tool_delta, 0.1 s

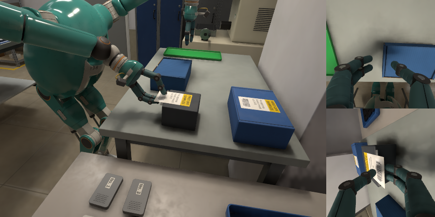R -4 317 580, 80 57 -21, -55 82 14, 20, tips 0 -19 146, 12 18 147, -12 18 146. L 125 229 969, 1 100 2, -25 2 -97, 41, tips 0 32 145, 12 -26 146, -12 -25 146. Base. Camera 1246, 2 54 84, 100 -3 0

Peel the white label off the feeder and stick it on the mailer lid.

R500500500500500500495t500504500i500496500m500497500 L500500500500500500494t500494499i500502500m500502500 B500500500
